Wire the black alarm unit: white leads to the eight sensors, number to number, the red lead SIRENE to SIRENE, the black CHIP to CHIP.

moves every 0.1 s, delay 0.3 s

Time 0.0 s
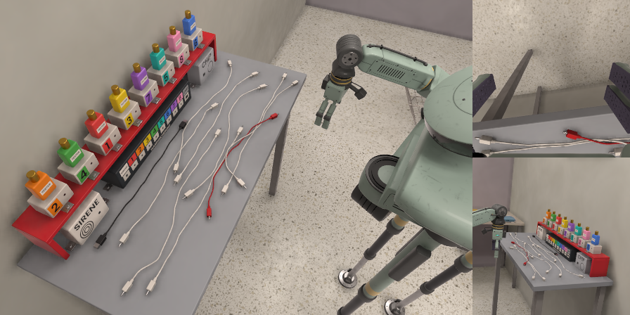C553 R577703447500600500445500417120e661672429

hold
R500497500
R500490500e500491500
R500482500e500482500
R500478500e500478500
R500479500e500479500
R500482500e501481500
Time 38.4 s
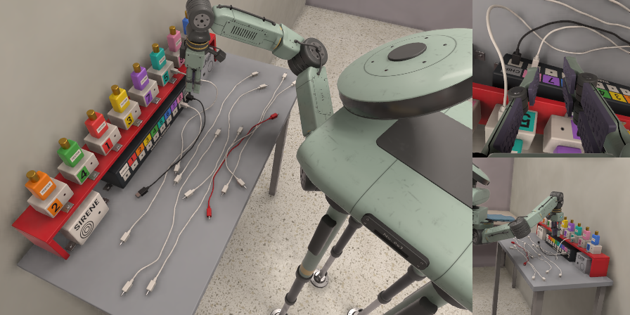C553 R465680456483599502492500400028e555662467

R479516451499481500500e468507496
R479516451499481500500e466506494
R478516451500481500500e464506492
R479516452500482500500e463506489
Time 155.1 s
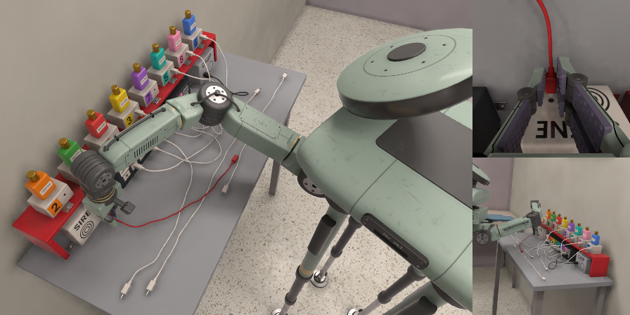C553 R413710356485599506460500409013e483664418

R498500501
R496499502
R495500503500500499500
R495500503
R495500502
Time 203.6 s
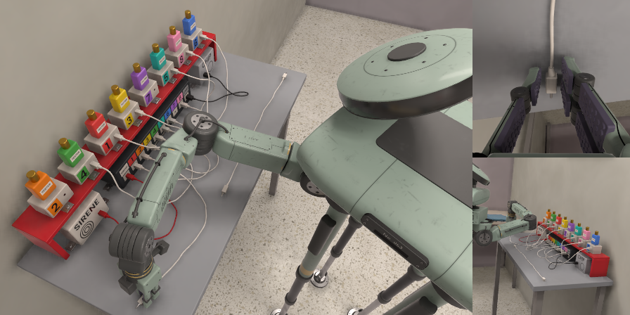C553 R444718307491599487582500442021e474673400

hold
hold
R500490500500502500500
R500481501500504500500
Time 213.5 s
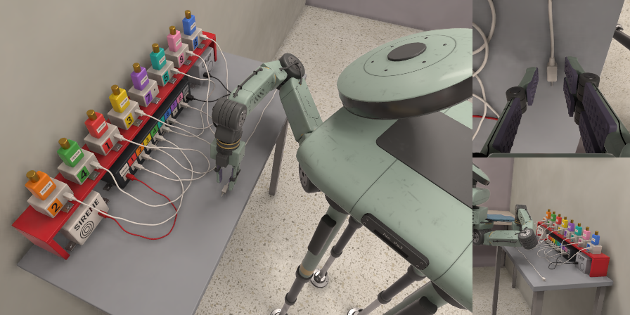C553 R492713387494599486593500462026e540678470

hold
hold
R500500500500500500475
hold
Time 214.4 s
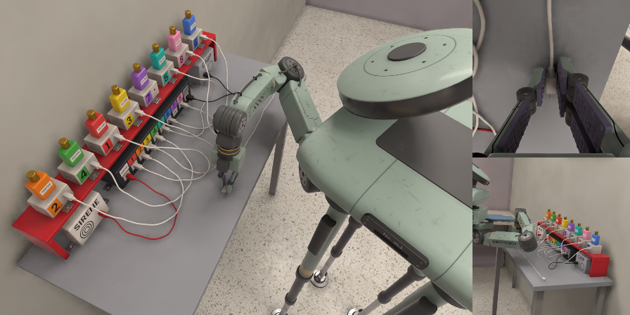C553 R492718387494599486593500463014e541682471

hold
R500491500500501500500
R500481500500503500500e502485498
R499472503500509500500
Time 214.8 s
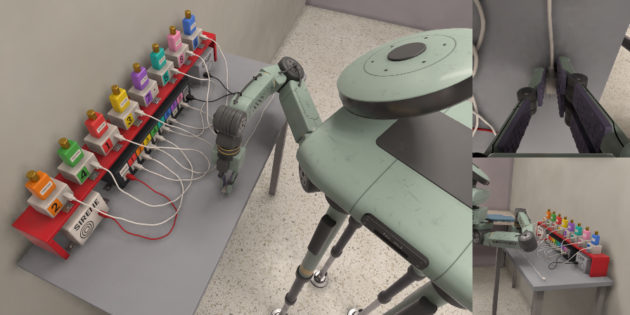C553 R492718387494599486593500463013e541682471

R497468508500515500500
R495467514500518500500
R494470519500519500500
R494472523500519500500e521482498
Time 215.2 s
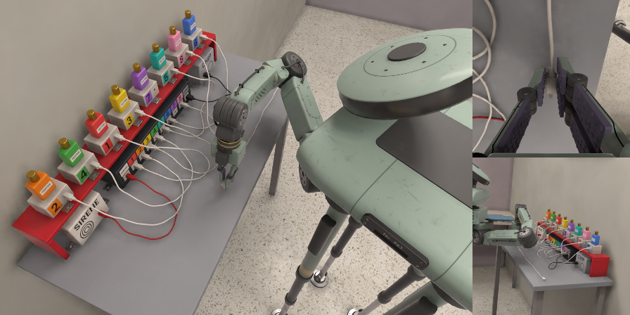C553 R492708388493599486589500454013e542677470

R493475525500518500500e521483497
R492477528500518500500
R491479529500518500500
R490483532500519500500
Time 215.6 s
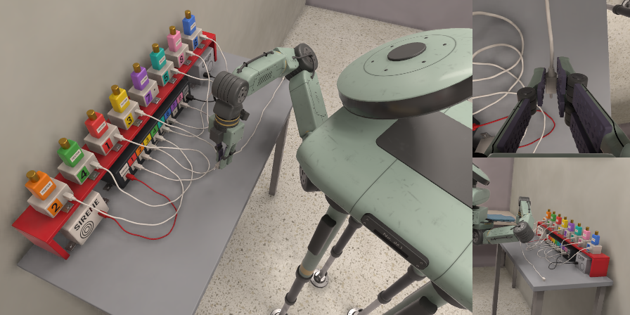C553 R489695397489599489572500431013e549668469

R490488533501519500500
R490494534501518500500e515493498
R490497535501518500500e515494498
R489501536500518500500e513496498
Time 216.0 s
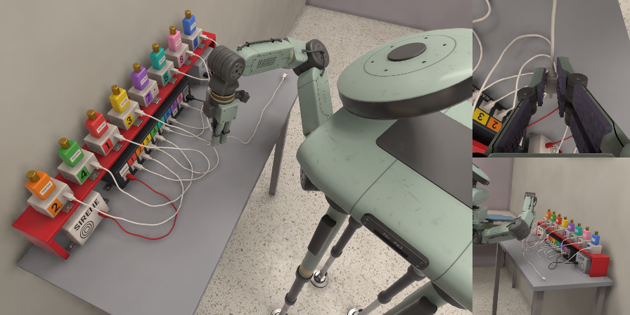C553 R485687410487599491550499414013e557664468

R489503536500519500500e510499499
R489504535501519500500e508499499
R488505534501518500500e506498499
R487508532501518501500e503498499
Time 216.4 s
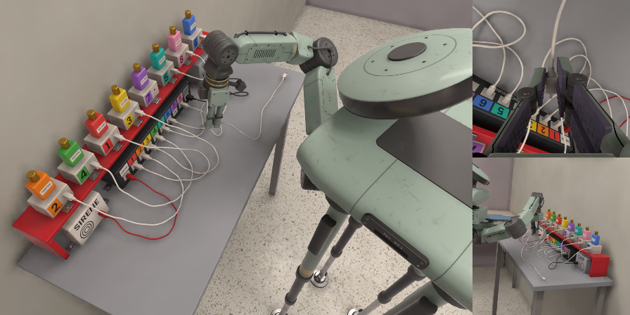C553 R481686426486599495525499403013e563661467

R484512531501519501500e500499500
R482517528501519500500e495499500
R480521523500518500500e492499500
R479525518500518501500e489502501
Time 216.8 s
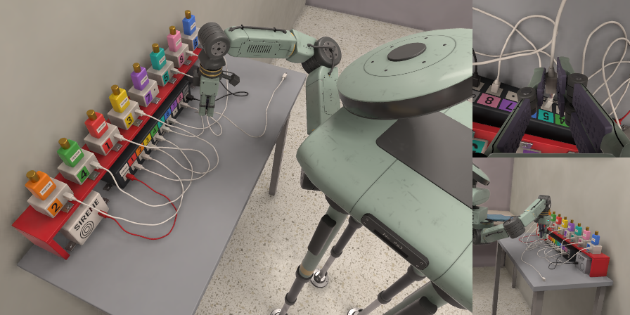C553 R475689440485599500497500400013e565661467

R478527515501518501500e487504502
R477528513501513501500e484506502
R477527512500507500500e483509503
R479522509500503500500e484509503
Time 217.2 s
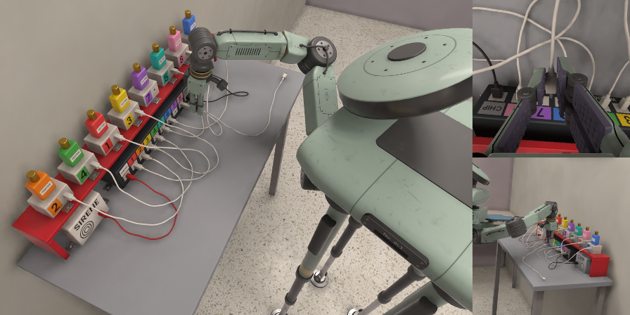C553 R467699450486599504470500405013e562661467

R484515506
R491508503
hold
hold
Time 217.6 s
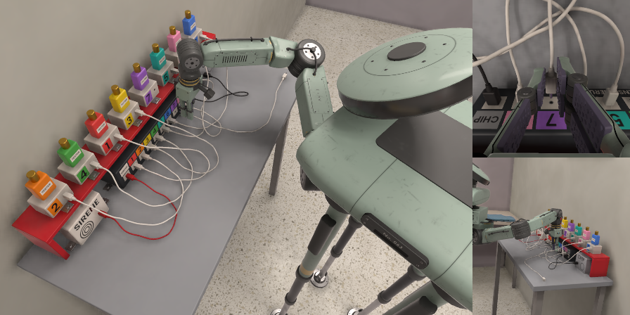C553 R458709455487599506460500408013e554664468

hold
R499500500
R497500501500500501500
R496500502
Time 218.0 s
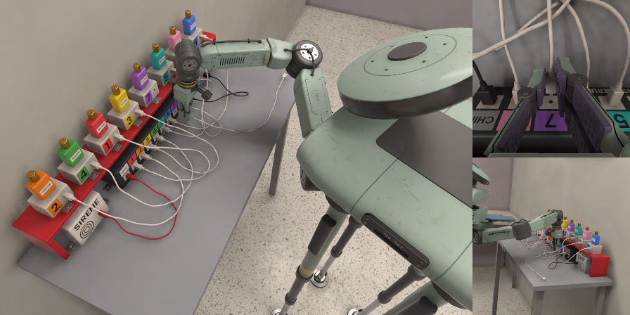C553 R456710456486599506460500408013e552665468

R496500502
R496500502
R495500502
R495500502
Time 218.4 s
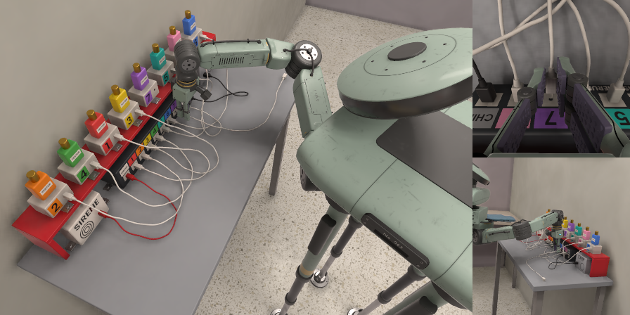C553 R455710456485599506460500408013e552666468

R495499502
R495500503
R494500503
R494499503
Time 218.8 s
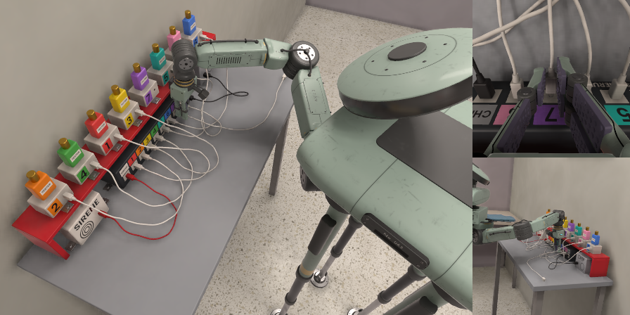C553 R454710457486599506460500408013e550666468

R493500503
R491500504
R490500505
hold
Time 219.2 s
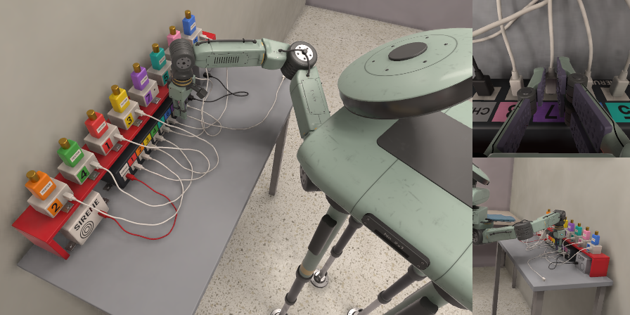C553 R452710458487599505460500408013e548666468

R493500504
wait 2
R497500502
R500500501501501503512
R500500500
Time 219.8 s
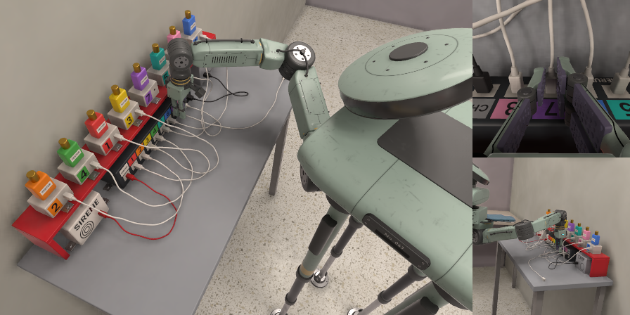C553 R451710458488599505461500408013e547666468

hold
hold
R501498500
R504491499e504493498
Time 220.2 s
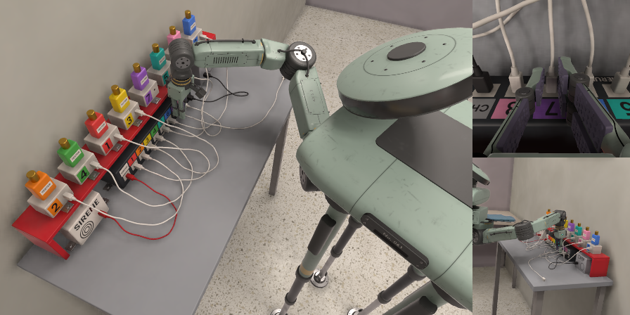C553 R451710458486599506460500408019e548667468

R509483497500501500500e508487496
R521477494500507500500
R531474495500513500500
R533469506500517500500
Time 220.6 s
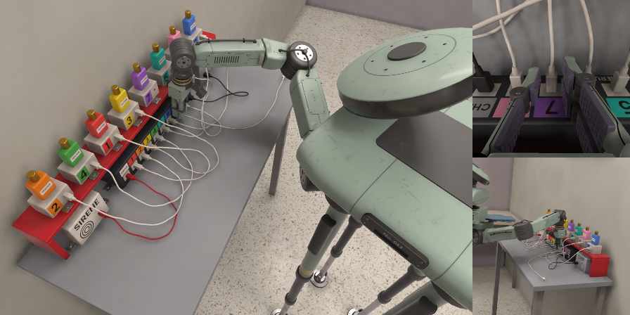C553 R452710458485599506460500408025e549665468

R531466520499518500500
R530467529499519499500e525482491
R531471531500519499500e524483490
R536479531500520499500e528488491
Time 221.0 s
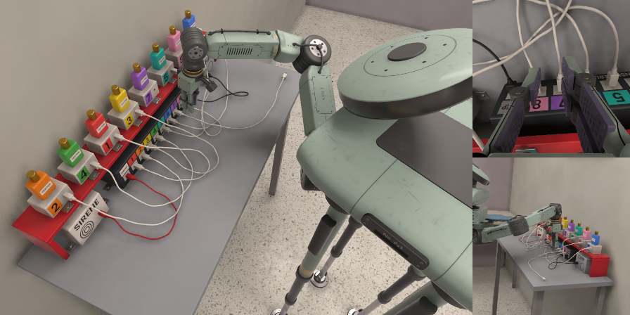C553 R463698457486599509446500416025e559659466

R542488531500520500500e533495493
R544494530500519500500e536498492
R545497528500518499500e535499491
R546498527500519499500e533500490
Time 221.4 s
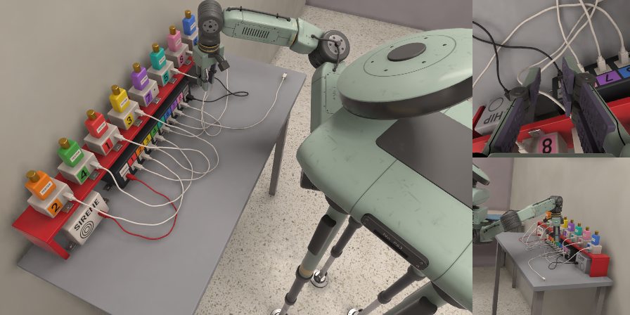C553 R475686468489599512426499432025e570652462

R547499528500519500500e532500489
R547499529500519500500e530500488
R546498528500519499500e526499488
R545498527501519499500e522508494
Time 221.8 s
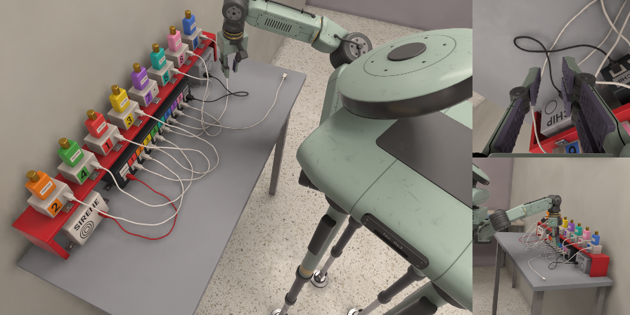C553 R497683483493599514408499460025e586652458

R546498528501519499500e520514498
R545501527500519500500
R544505527500519500500
R538518524500519499500
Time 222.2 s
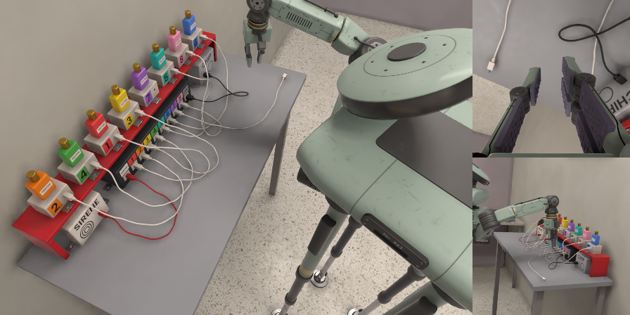C553 R515682494497599515401499484025e598654454

R532532521500519499526e516511495
R524540516500518499500e515513496
R519542512501517500500e513515498
R513536509501511500500
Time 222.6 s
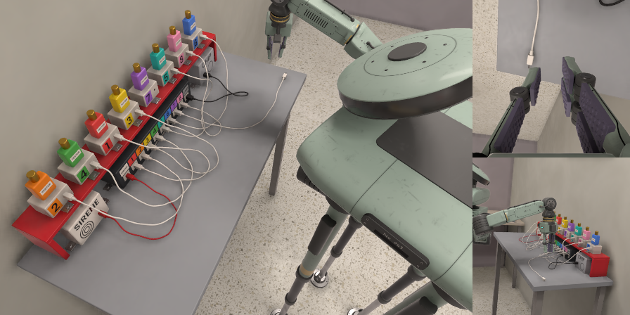C553 R537686507502599516401499517025e606659452

R509526507500505500500
R505513504500502500500
hold
hold
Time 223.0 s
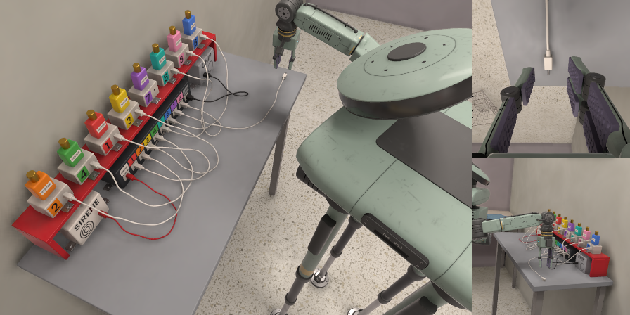C553 R545703513506599515408499539043e612665451

hold
R500506499500499500474
R499513499
R499520499500498499500
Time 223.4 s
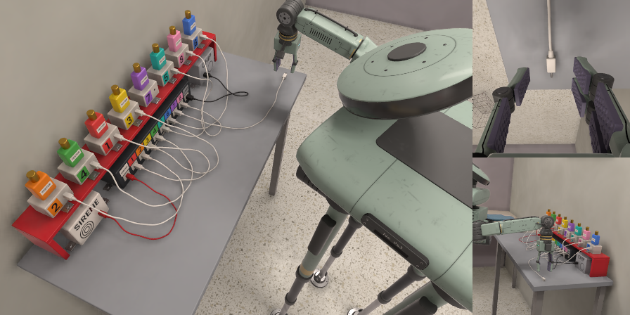C553 R547706514506599515409499541051e613667451

R500522500e503508501
R500519500e503506500
R500513500e502505500
R500507500
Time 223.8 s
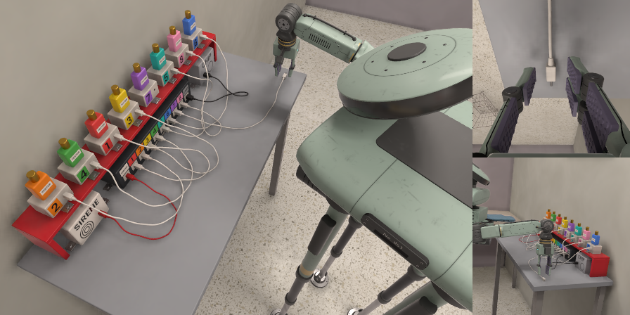C553 R546713513507599515408500539032e614670452

hold
hold
R500500499500500500475
hold
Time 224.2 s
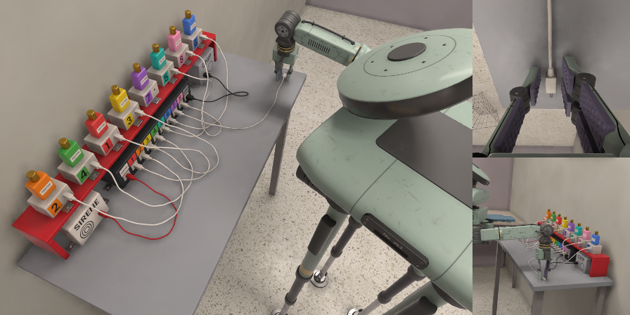C553 R546718513507599515408500539025e615672452

hold
hold
hold
hold
hold
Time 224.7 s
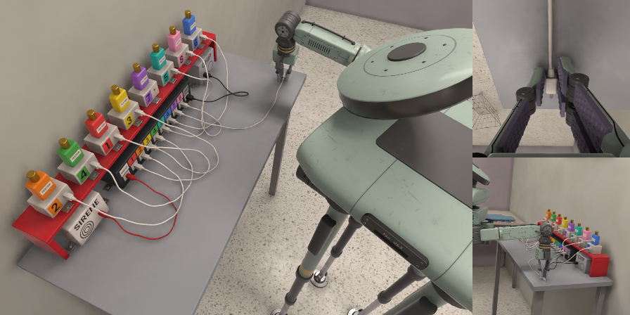C553 R546718513507599515408500539014e615672452

hold
R500490500500499500500
R499479500500497500500
R495467496500492500500
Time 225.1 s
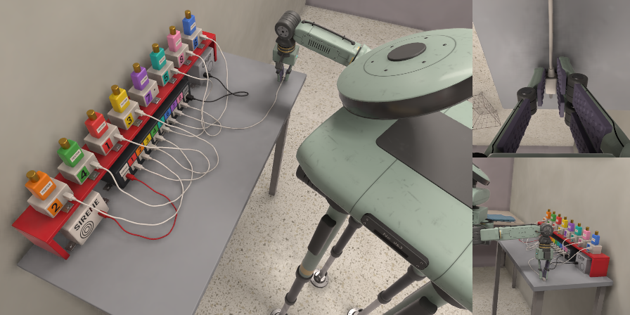C553 R546718513507599515408500539013e615672452

R490461492500487500500e493482498
R483458485500484500500e491479498
R476458479500482500500e488480500
R472459476500482500500
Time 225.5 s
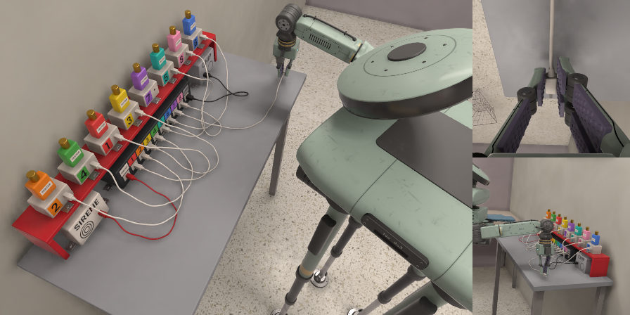C553 R546709512506599515406500533013e614669451

R470462474499482500500
R469468471499482500500
R466475468500482500500e483487504
R463483465500482500500e482488504
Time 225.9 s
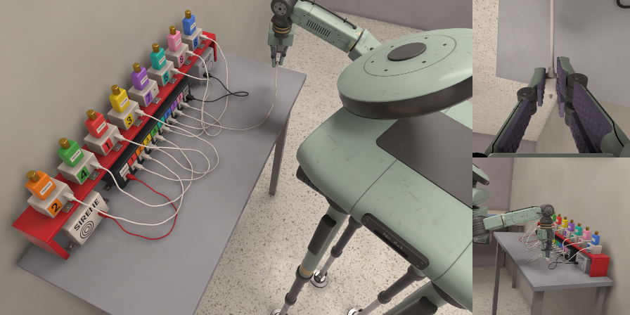C553 R536691504501599517400500508013e609660451

R462490462500482500500e481492506
R461495462500481500500e480495508
R461496461500481500500e478495509
R461497461499482500500e475495509
